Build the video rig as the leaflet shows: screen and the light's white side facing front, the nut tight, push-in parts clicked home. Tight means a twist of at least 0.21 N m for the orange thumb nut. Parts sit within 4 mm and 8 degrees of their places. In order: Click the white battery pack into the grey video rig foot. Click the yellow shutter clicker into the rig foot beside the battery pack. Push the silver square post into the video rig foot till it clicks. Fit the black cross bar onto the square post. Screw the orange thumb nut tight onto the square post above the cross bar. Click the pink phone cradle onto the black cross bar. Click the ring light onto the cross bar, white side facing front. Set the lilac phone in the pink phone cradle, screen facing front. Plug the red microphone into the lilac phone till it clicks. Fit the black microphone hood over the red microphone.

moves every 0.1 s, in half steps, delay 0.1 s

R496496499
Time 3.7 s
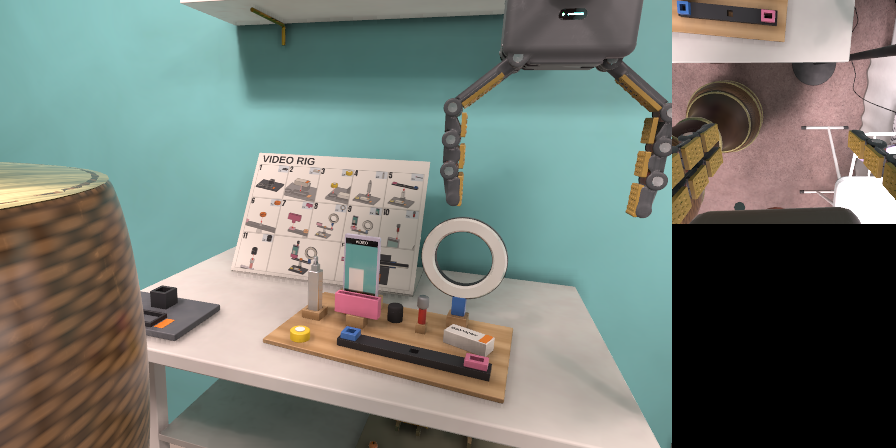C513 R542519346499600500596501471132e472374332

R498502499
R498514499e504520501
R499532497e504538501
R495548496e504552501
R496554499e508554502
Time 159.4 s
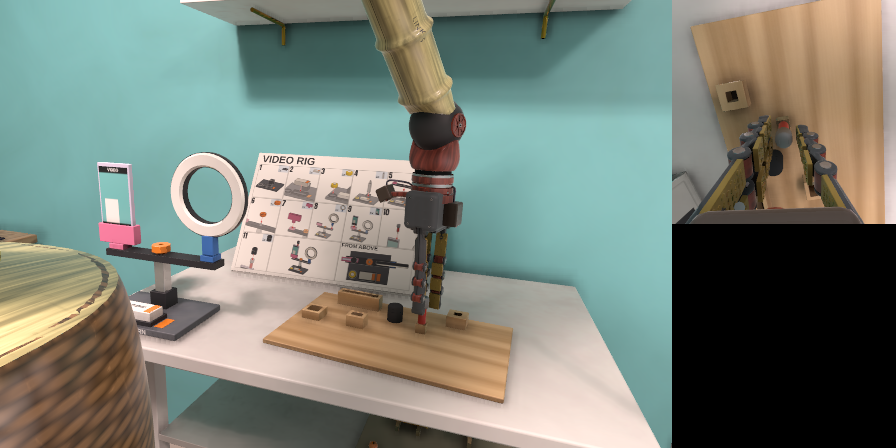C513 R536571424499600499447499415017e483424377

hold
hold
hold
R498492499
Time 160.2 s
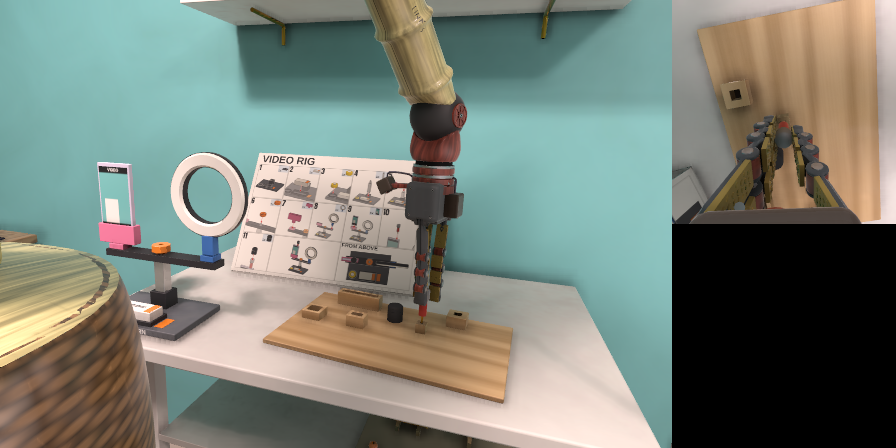C513 R534562425500600500448500415016e480419376

R444416518500486500500
R423422524497480501500
R411430529499476502500
R406436532499474502500
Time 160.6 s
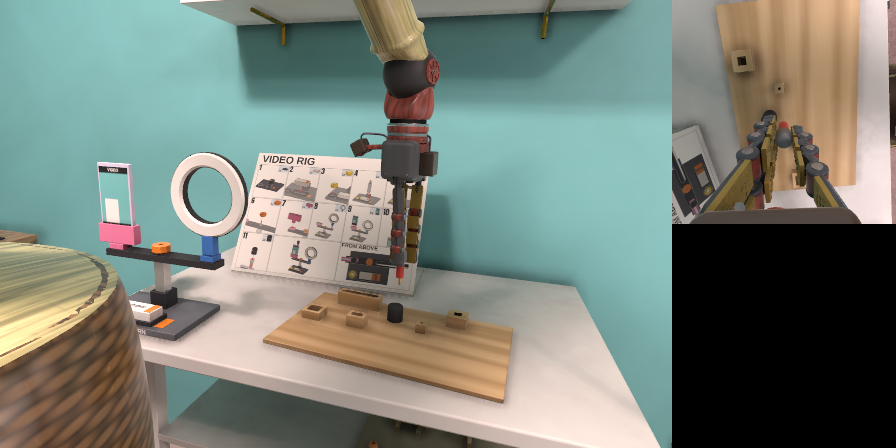C513 R520547429500600500460500408016e468408373

R404440533499474502500
R403442535499474502500
R401446536499474502500
R400448538499474502500
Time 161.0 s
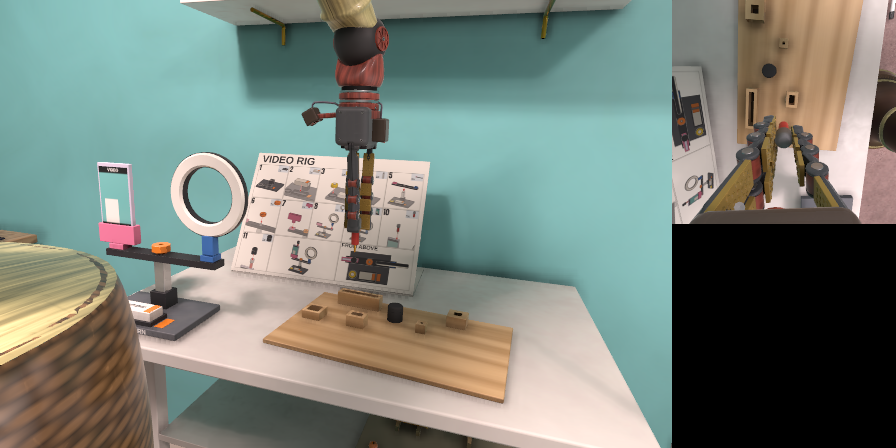C513 R500537436501600499478499403016e455400372

R400450538499474502500
R400450540499474502500
R400452538499474502500
R397452535499474502500
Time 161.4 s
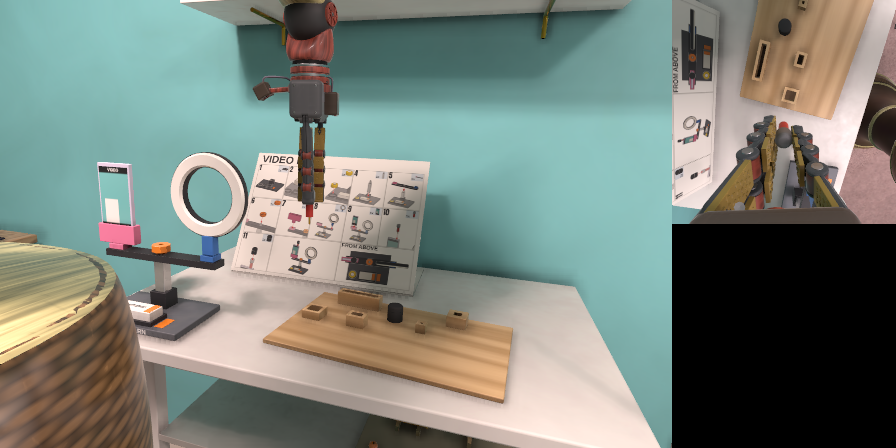C513 R481527444501600499495499400016e444394370

R397454529501474503500
R394456524501474503500
R393458519499474502500
R391458514499474502500
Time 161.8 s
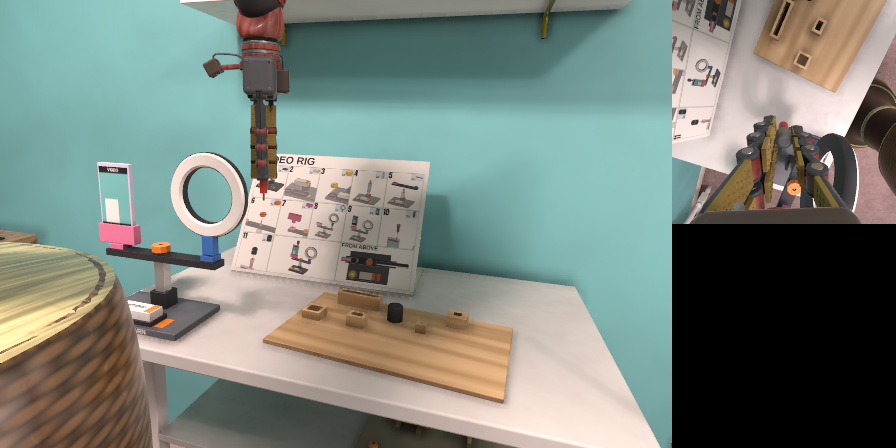C513 R459519449501600499513499401016e434390367

R391460508499474502500
R390462504499474502500
R390464497499474502500
R389466493499474502500
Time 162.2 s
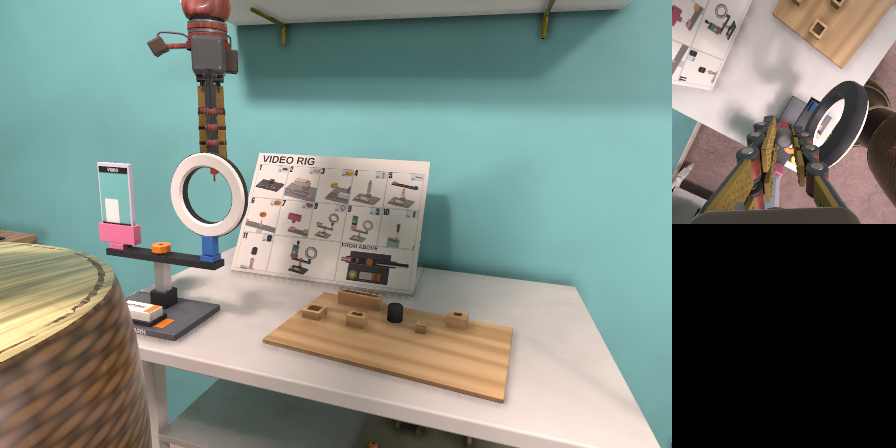C513 R440513449502600499528499404016e425387362

R390466489501474503500
R390468489499476502500
R395470488499484504500
R404474491499490504500
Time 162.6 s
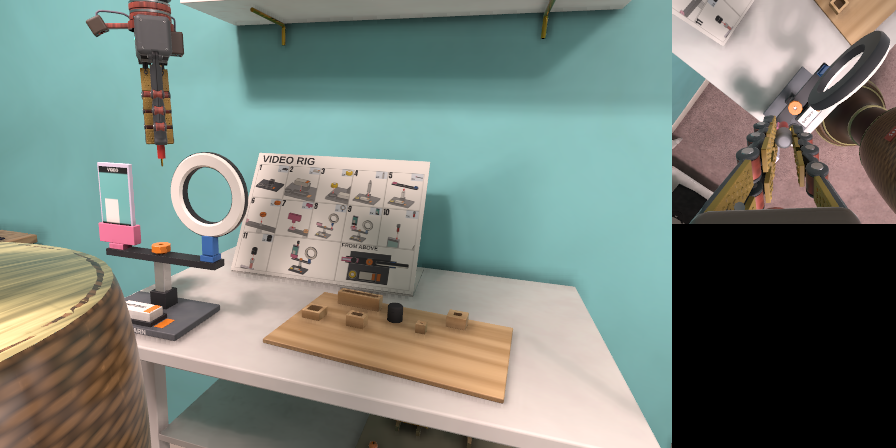C513 R416506447502600499543499410016e418384357

R427482492
R452490493
R478498497
hold
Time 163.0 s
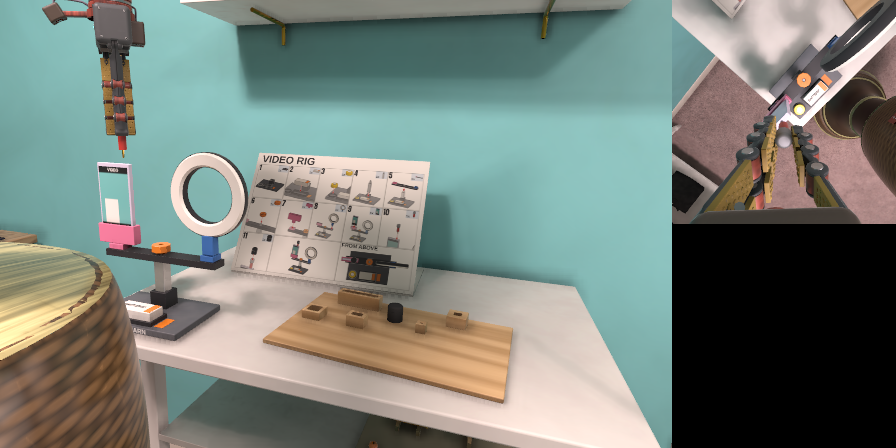C513 R407505446501600499545499411016e415383356

R501500498
hold
R501498496
R501498496
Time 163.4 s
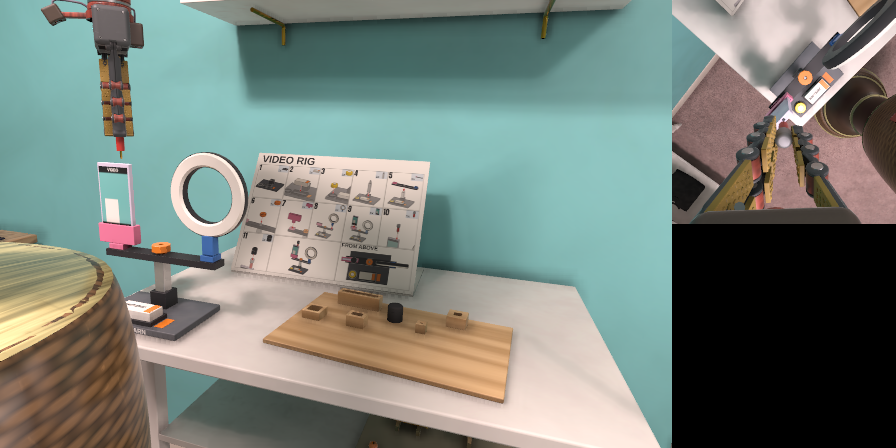C513 R407505446500600499545499410016e415384356

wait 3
R503498499
R504500499
R504504499
R503506499
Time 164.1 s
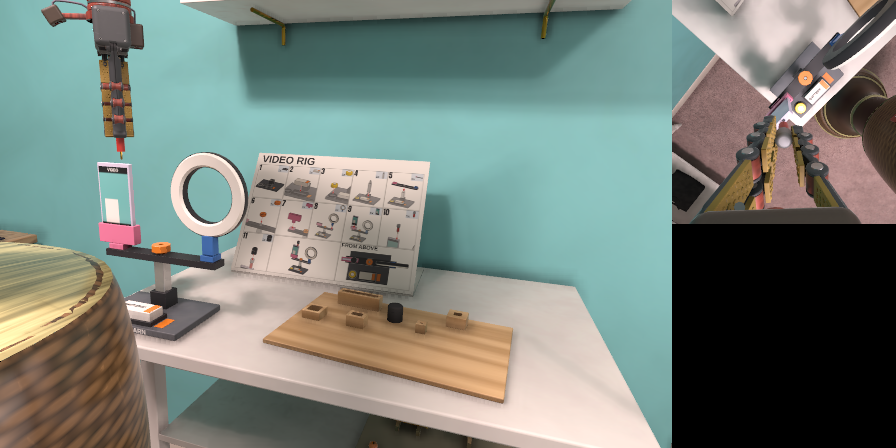C513 R407506446500600499545499410016e415384356

R501506496
R501502496
R501500496
R501502496
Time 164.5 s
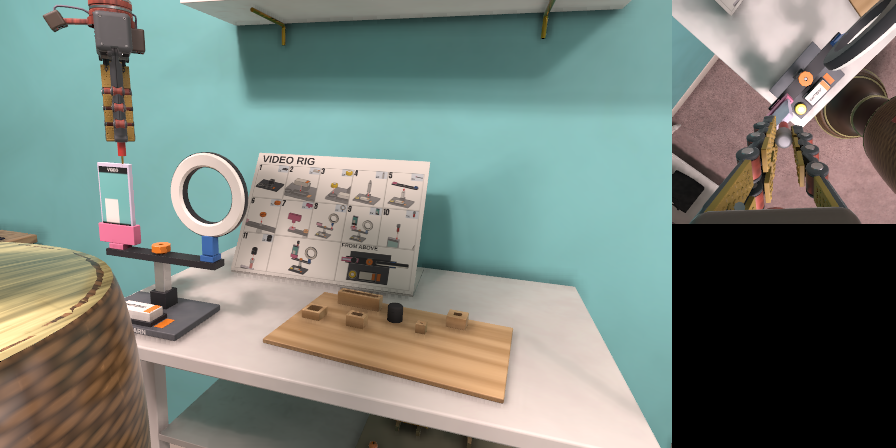C513 R407508446500600499545499410016e415384357

R501504496
R503506499
R503506499
R501508496
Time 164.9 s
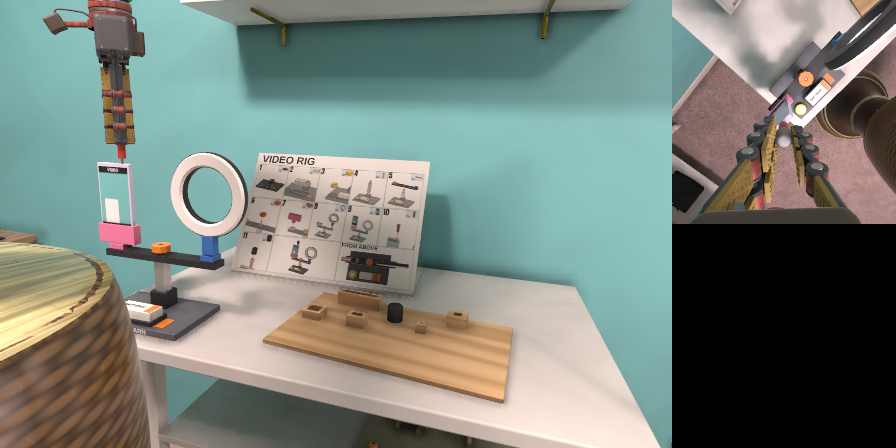C513 R407509446500600499545499410016e415385358

R501508496
R501508496
hold
R501504496
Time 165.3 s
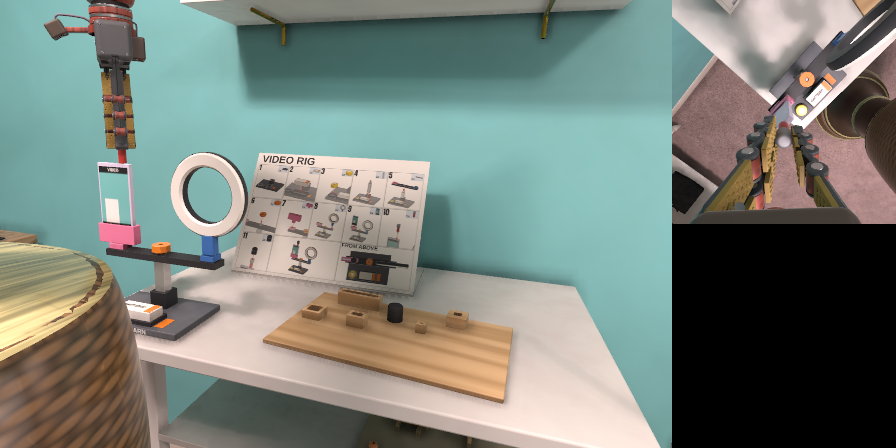C513 R407511446500600499545499410016e415385359

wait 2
R501508496
R501512496
R502516494
R502520494
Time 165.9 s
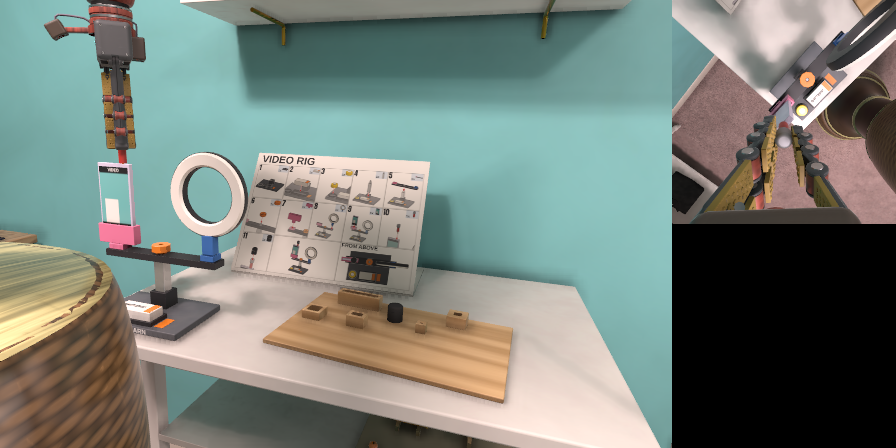C513 R407511447501600499545499410016e415385359

R502522494
R502526494
R502528494
R502532492
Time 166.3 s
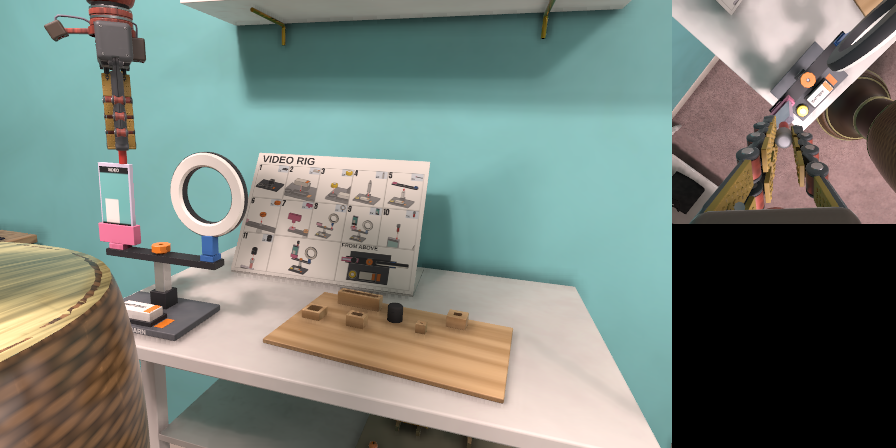C513 R407511447500600500545500410016e415385359

hold
hold
R501520490
R501510490
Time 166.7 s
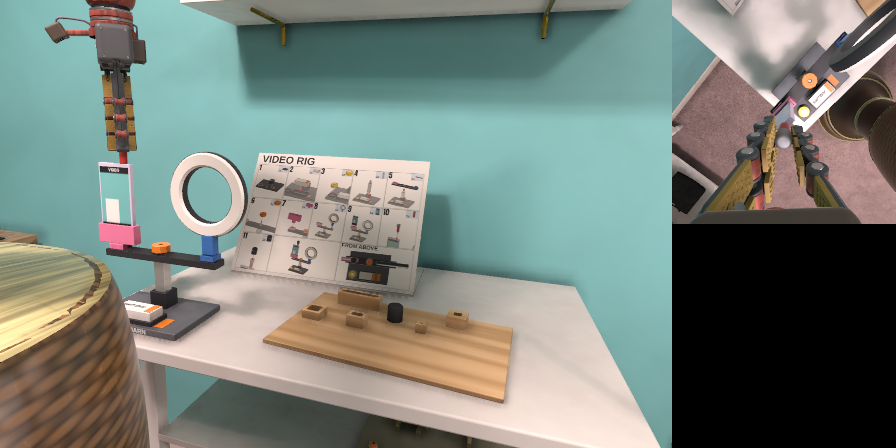C513 R407512447500600500545500411016e415386360

R501502490
R500494492
R500492492
hold
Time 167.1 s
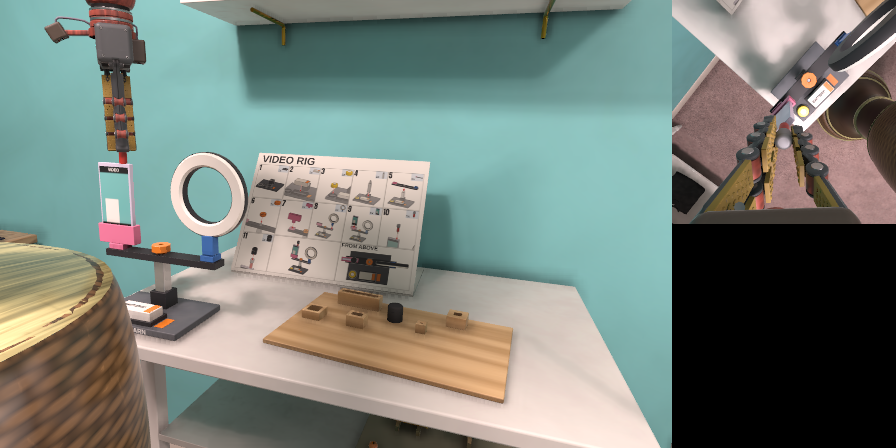C513 R407511447501600500545499410016e415385359

hold
hold
hold
R503496497498500499513
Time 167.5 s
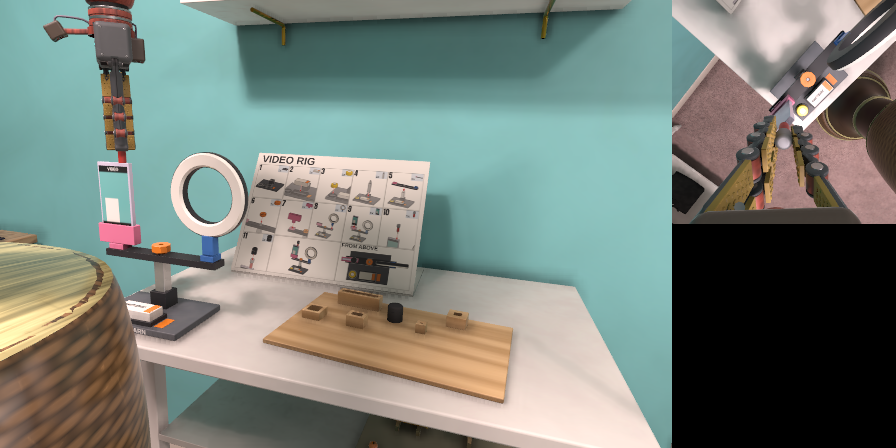C513 R407511446500600500545500411016e415385358

hold
hold
hold
hold
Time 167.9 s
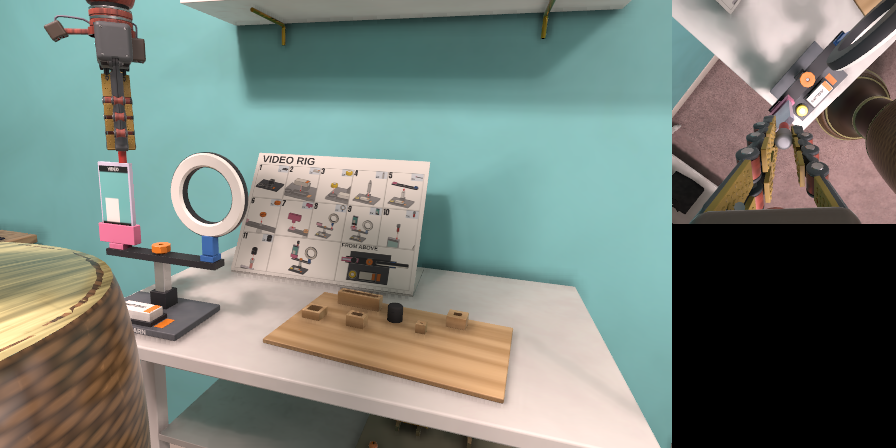C513 R407511446501600499545499411021e415385358

hold
hold
hold
R501482496500500500510
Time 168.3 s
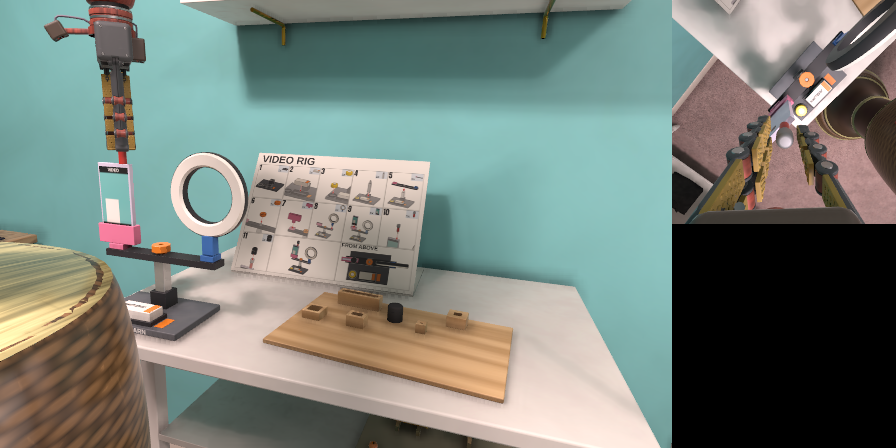C513 R407511446501600499545499411029e415385359

R501456496
R515442498
R537452501
R566476504
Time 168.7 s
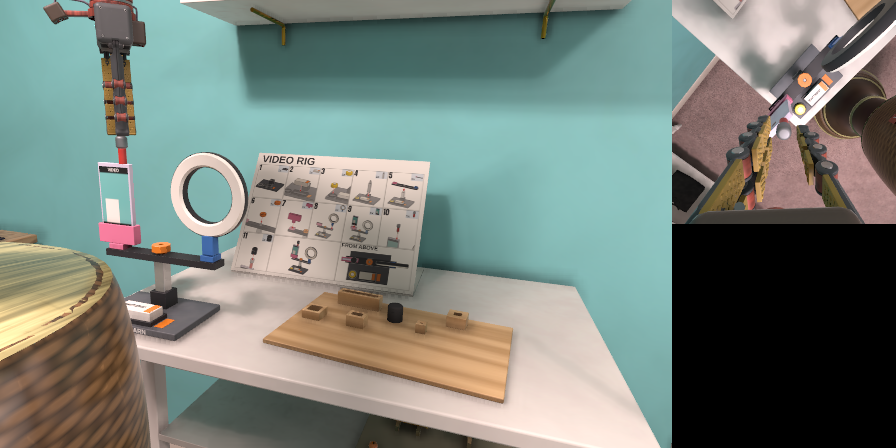C513 R412502447501600499545499411033e416383355

R593494510
R610508511
R617518509
R614526504
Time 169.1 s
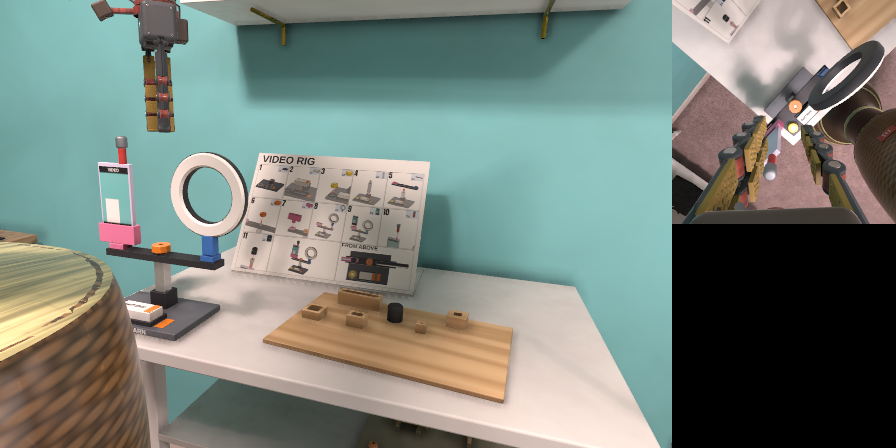C513 R430504449500600499545499411039e422384358

R611536499
R607544493501504498500
R604552490501510498500
R603556486501518498500
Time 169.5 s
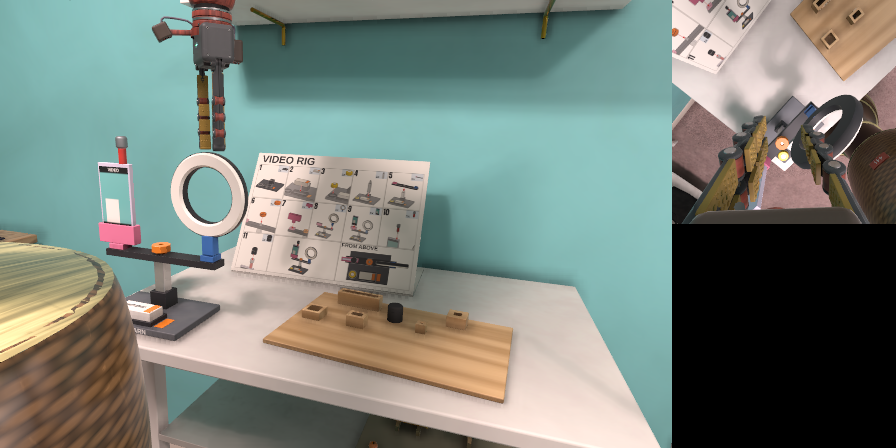C513 R454514449499600499541499409039e429388364

R599562485501528496500
R596564482501536498500
R593568478501538498500
R594568479503538499500
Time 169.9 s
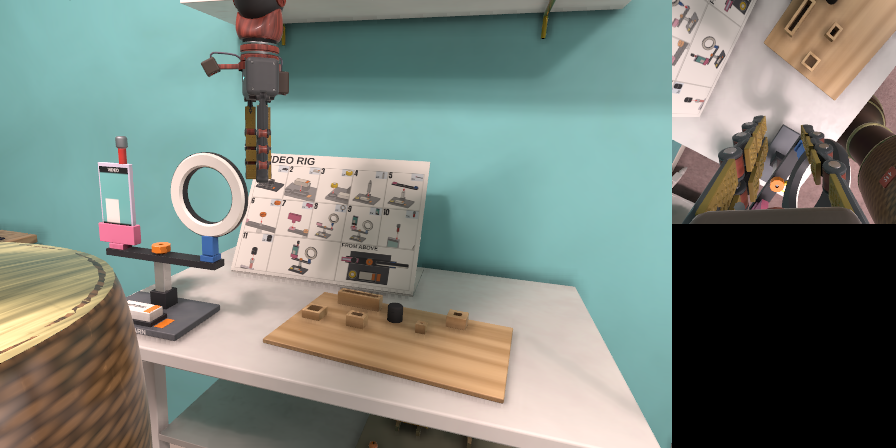C513 R471526447499600498521499402039e439393370

R593570478501536498500
R591570478501536498500
R591570478501538498500
R591568476501538496500
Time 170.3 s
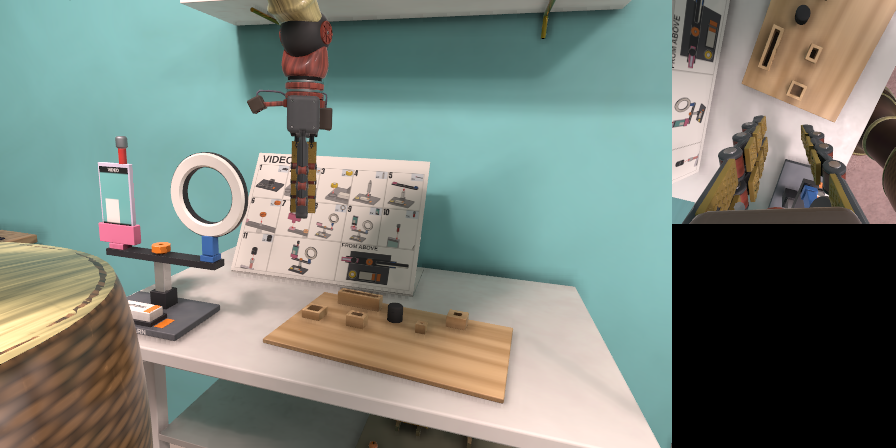C513 R492542443499600499493498400039e450401376

R591568476501538496500
R591568476501538498500
R591568476503538499500
R591566478503532499500
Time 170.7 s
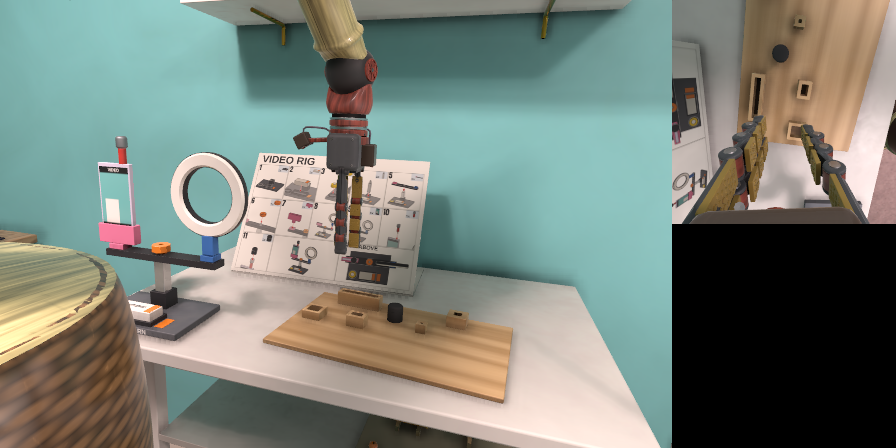C513 R508554439499600499470498405039e464411380

R591566478501524498500
R580560479501514498500
R564554482
R540536487501502496500
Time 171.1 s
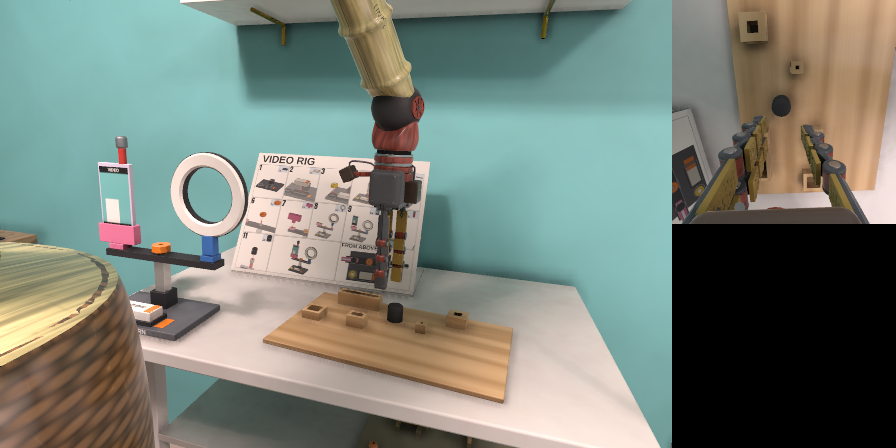C513 R525567435498600499460498409039e476422382

hold
R500500500
hold
hold
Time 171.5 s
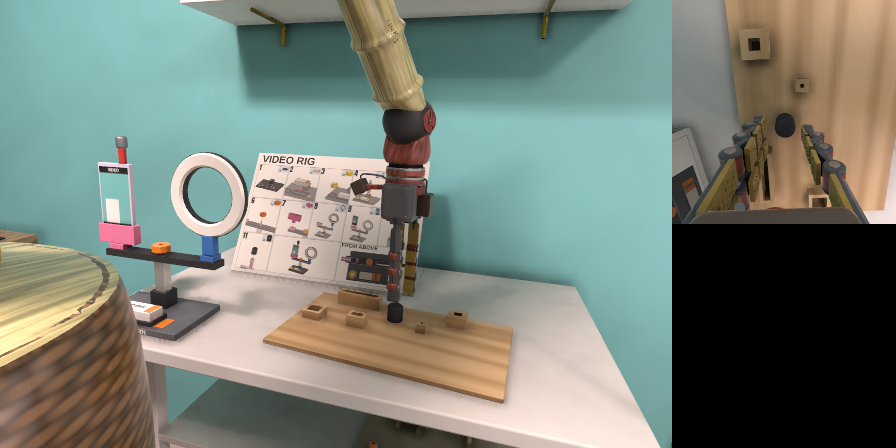C513 R527569435499600499459499409039e477423383

hold
hold
R496496499
R494496500
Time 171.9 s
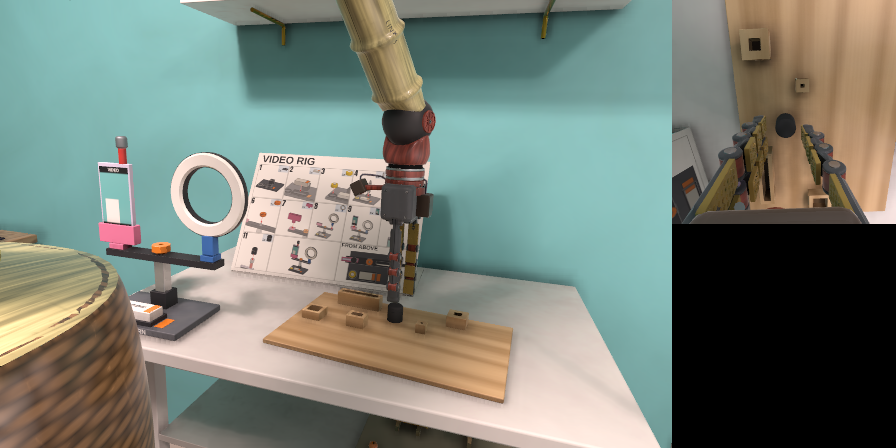C513 R527569435499600499459499409039e477423383

hold
hold
hold
R499518496
R498540493
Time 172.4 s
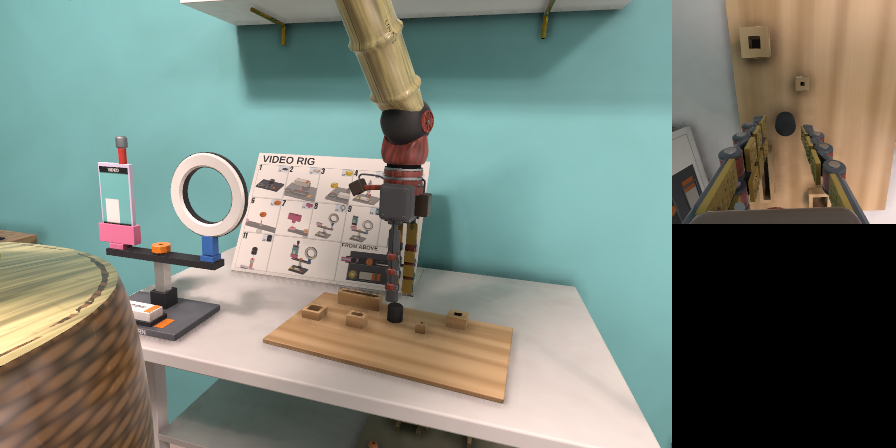C513 R527570435500600500459499409039e477424383

R495548494
R498536499
R498518499
hold
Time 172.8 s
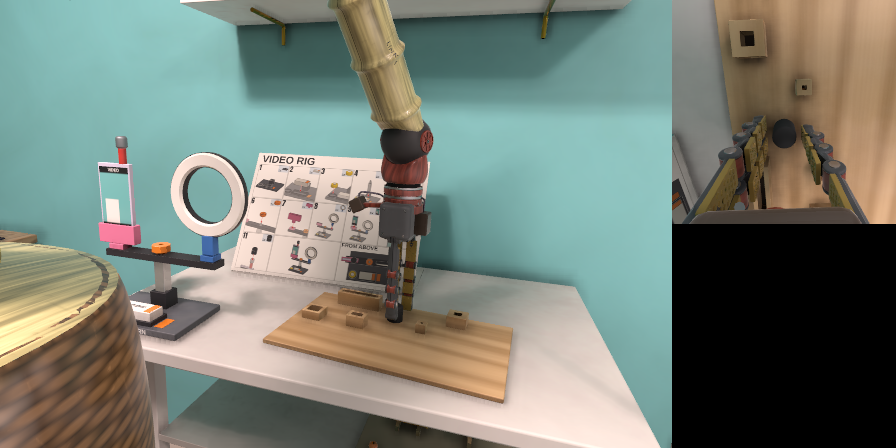C513 R527579435499600499459499409039e480429385

hold
R497496497500500500474
hold
hold
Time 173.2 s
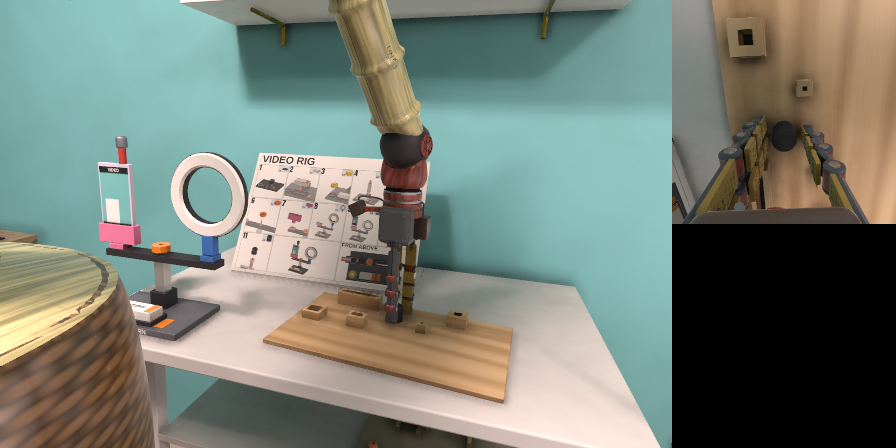C513 R527579434499600499459499409039e480429385

hold
hold
hold
hold
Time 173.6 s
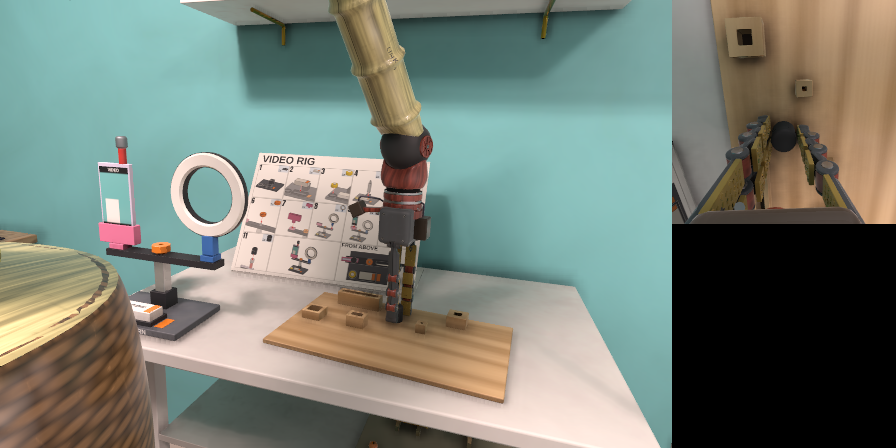C513 R527579434499600499459499409026e480429385

hold
hold
hold
R496492499
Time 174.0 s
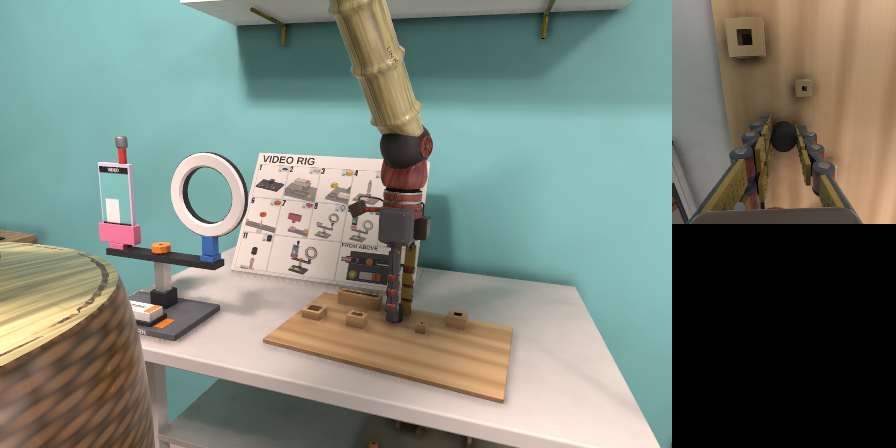C513 R527579434499600499459499409025e480429385

R492472500
R482446503500496500500
R460424507500490500500
R436414510500482500500
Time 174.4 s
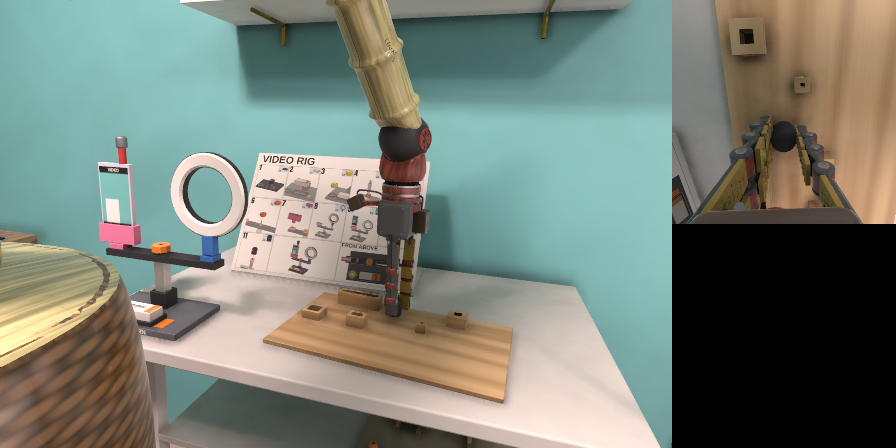C513 R523571435500600500462499408025e476423383

R419414512500480500500
R414416515500478500500
R411422516497478501500
R409426516497476501500
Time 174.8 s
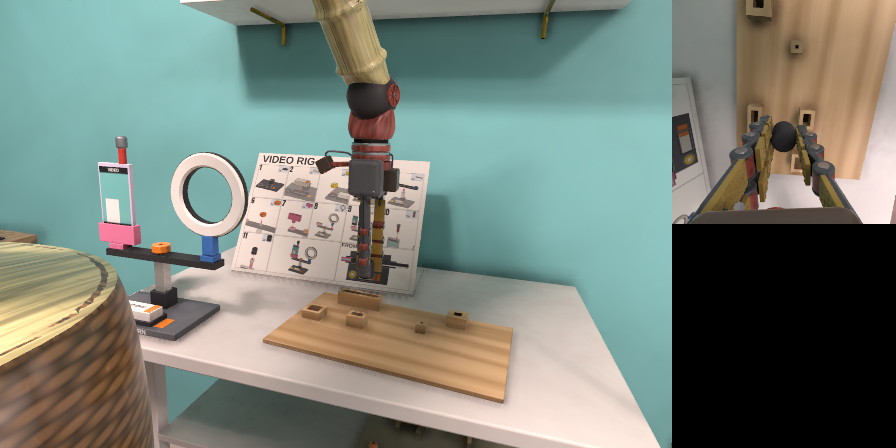C513 R507554438501600500476500403025e462409379

R407428517497476501500
R405426517499478502500
R405426517499478502500
R405428517499478502500
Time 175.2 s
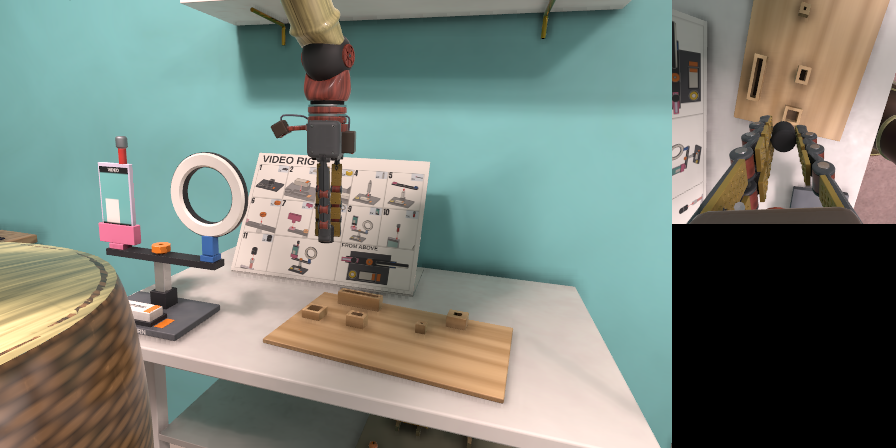C513 R491542441501600499489500401025e449400374

R406428519499478502500
R406428519499478502500
R408428520499478502500
R409428518499478502500
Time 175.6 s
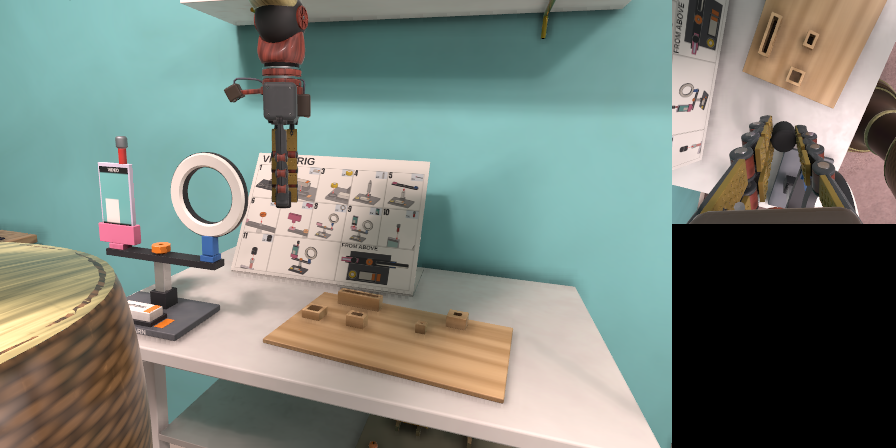C513 R470527445502600499507499400025e437392369

R408426520499478502500
R408428520499476504500
R406432519499476502500
R404436518499478502500
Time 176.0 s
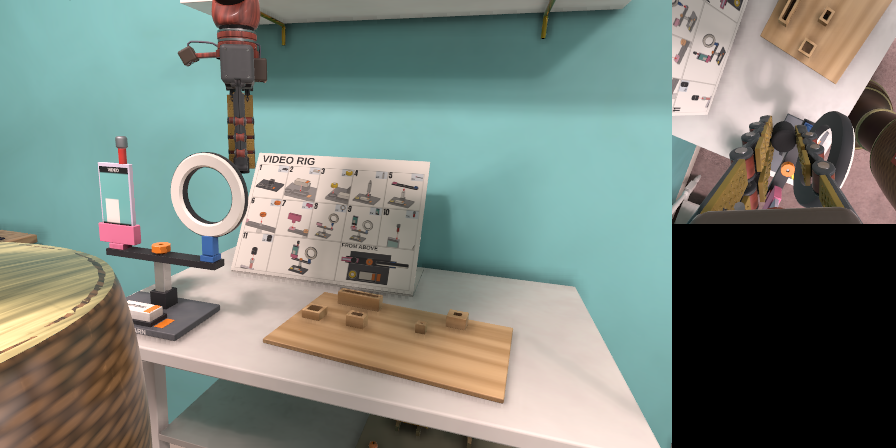C513 R454514448501600499521499402025e429387363

R398442512499478502500
R394448505499478502500
R390460495499478502500
R390470489499478502500
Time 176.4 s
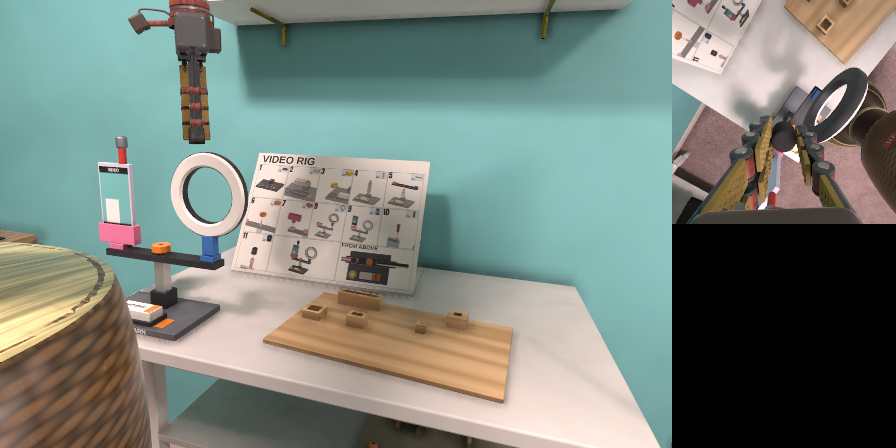C513 R433504450502600500535499406025e421384358

R392480483499484504500
R401486482499490502500
R421494484
R445502489
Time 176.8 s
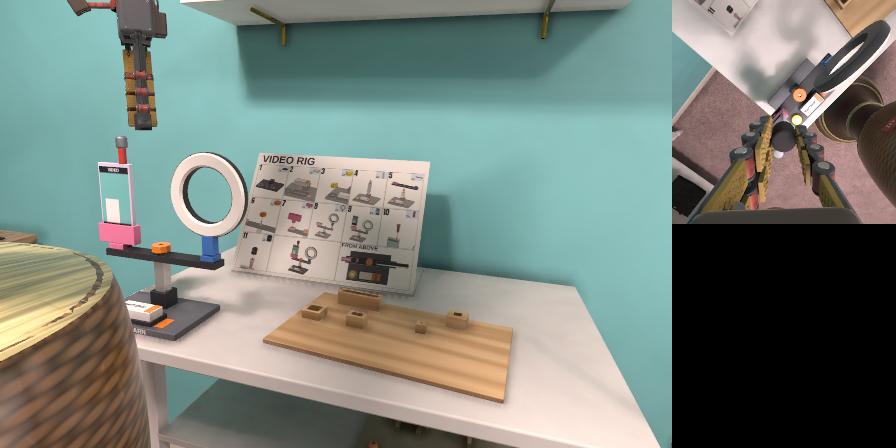C513 R410501447502600499545498411025e416383354

R473504494
R493504496
hold
R503498497501500503500
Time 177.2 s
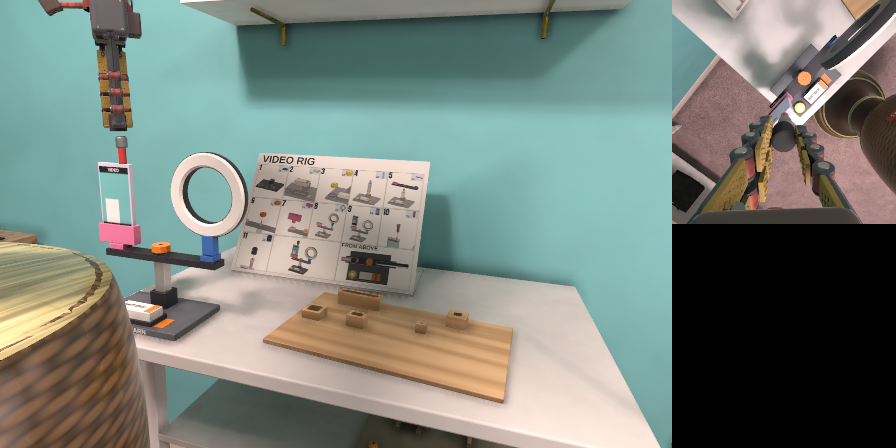C513 R407502446501600499545498411025e415383354

hold
hold
hold
hold
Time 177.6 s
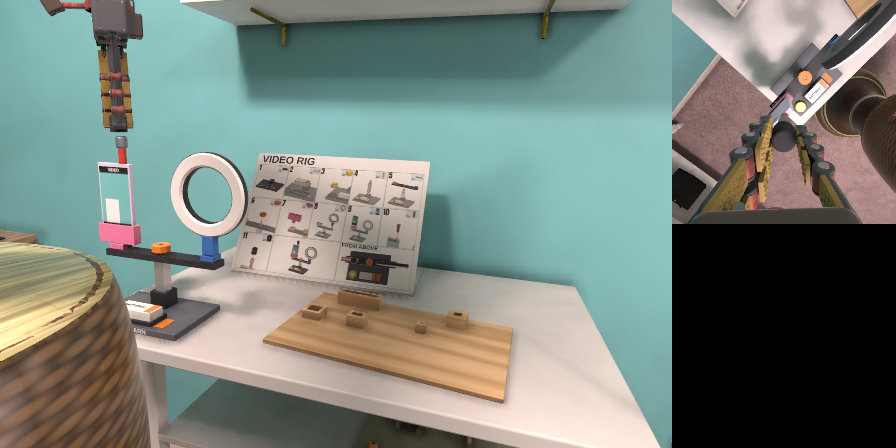C513 R407502446501600499545499411025e415383354

hold
R504498495
hold
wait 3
R504498499
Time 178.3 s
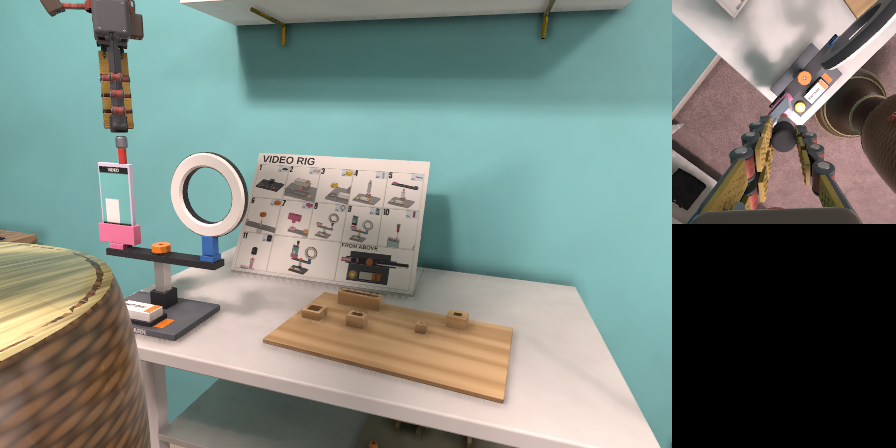C513 R407502446500600499545499411025e415383354

R506500500
R505504497
R503506497
R501508496
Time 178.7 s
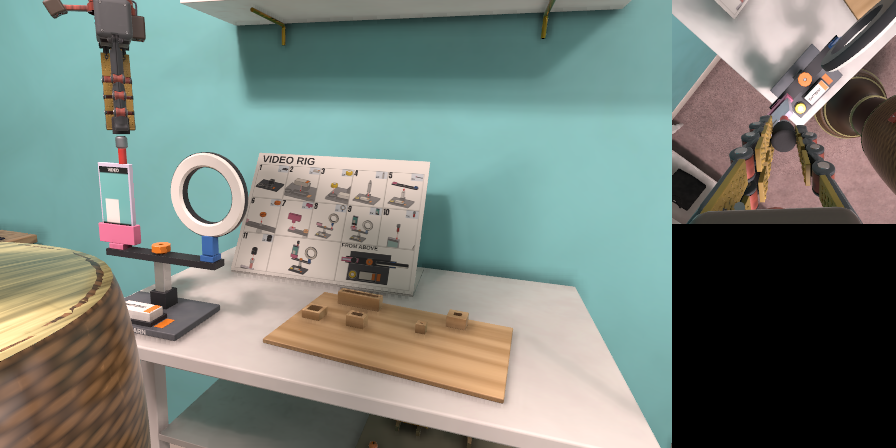C513 R408503446500600499545499411025e415383355

R501508496
R501508496
R501506496
R501506498
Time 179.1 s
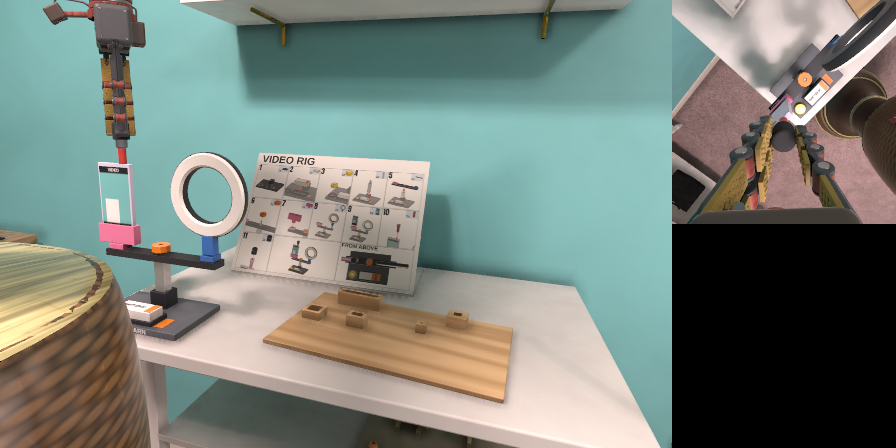C513 R408506446501600499545499411025e415384356

R501508498
R501508498
R503508497
R503506497
